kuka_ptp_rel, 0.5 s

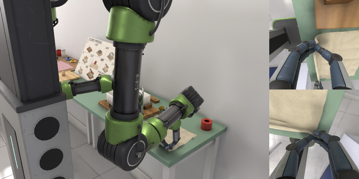R joints -9 -13 112 40 -103 88, 350 -109 38, 0 0 -100, 31 -95 0, 0, tips 0 -8 145, 12 5 148, -12 4 146. L joints -27 -25 121 -13 -58 -160, 350 108 38, 0 0 -100, 99 -17 0, 0, tips 0 8 145, 12 -4 147, -12 -3 147. Torso joints 657. Base. Camera -291 -654 631, 60 70 -39, 77 -64 1

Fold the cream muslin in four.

R: PTP_REL {A1 -0.17, A2 -0.44, A3 3.63, A4 0.51, A5 -2.31, A6 2.27}
R: GRIP(40.8)
R: SET_thumb({thumb_x 0.0, thumb_y -36.8, thumb_z 6.7})
R: SET_index({index_x 0.0, index_y 36.5, index_z 5.2})
R: SET_middle({middle_x 0.0, middle_y 34.9, middle_z 5.1})
L: PTP_REL {A1 -0.47, A2 -0.47, A3 3.59, A4 0.08, A5 -3.14, A6 -0.28}
L: GRIP(40.6)
L: SET_thumb({thumb_x 0.0, thumb_y 36.6, thumb_z 6.9})
L: SET_index({index_x 0.0, index_y -36.4, index_z 5.1})
L: SET_middle({middle_x 0.0, middle_y -37.3, middle_z 4.6})
